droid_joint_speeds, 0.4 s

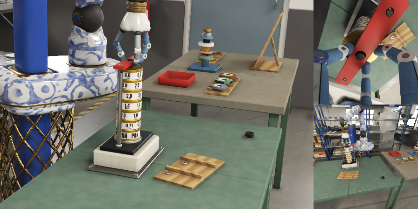R joints 75 11 -24 115 5 56 -49, 12 -373 1067, -1 3 -100, 61 -79 -3, 36, tips 0 -32 147, 21 12 145, -19 11 146. Torso joints 591. Base. Camera -873 -1679 1384, 58 77 -28, 81 -59 4

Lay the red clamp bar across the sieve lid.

[0.00, 0.03, 0.00, 0.03, 0.02, -0.05, -0.01, 0.86, 0.000, 0.000, 0.000, 0.000, 0.000, 0.000, 0.000, 0.000, 0.000, 0.000, 0.000, 0.000, 0.000]
